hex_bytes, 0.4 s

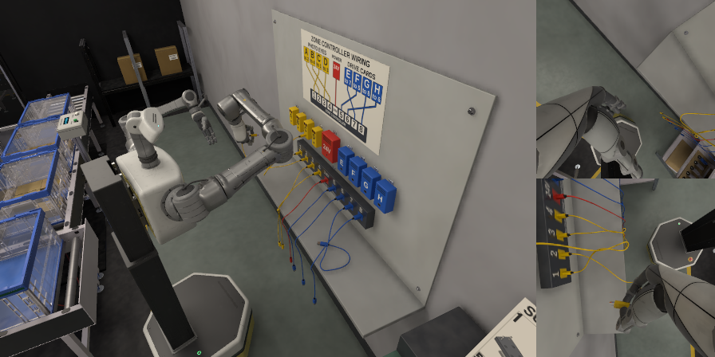R -152 795 1400, 35 55 76, -7 83 -56, 0, tips 18 40 121, 20 63 123, 7 49 68, -11 47 60. L -398 866 1566, 33 38 -86, -14 -89 -44, 104, tips 9 10 133, 25 -112 135, 6 -113 135, -11 -113 131. Base. Camera 1856, -6 60 80, 100 10 0

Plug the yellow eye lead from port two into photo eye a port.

ADB606B277BA7984CCFF6800800800800800800800800800800800800800800800800800800000800800800800800800800800800800800800800800800
